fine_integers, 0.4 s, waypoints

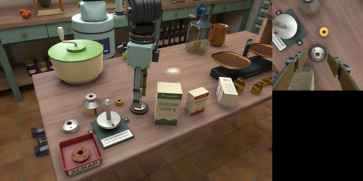R 852 -99 66, 0 -1 -100, -75 66 0, 74. Camera 1420 -435 555, -72 40 -57, 48 88 2
85240,-9904,6570,12880,-28597,86,7372

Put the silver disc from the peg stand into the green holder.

85217,-9974,3856,12878,-28598,61,7374
